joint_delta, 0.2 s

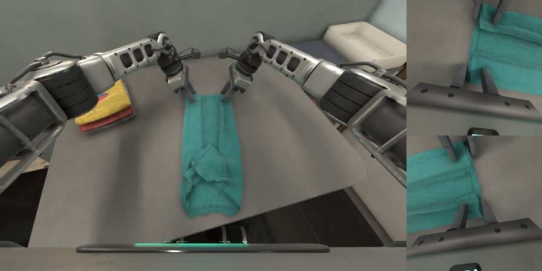R joints 69 12 -71 37 -90 73 -72, 594 -80 799, 0 42 -91, 100 0 0, 32. L joints 72 7 -82 34 -81 68 -69, 593 40 799, 0 -42 -91, -100 0 0, 32. Torso joints 384. Base. Head 0 56. Camera 110 0 1245, 56 0 -83, 0 -100 0

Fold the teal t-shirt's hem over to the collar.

R498501499504499498503496 L497505498511498496505496 B500500500 E500499
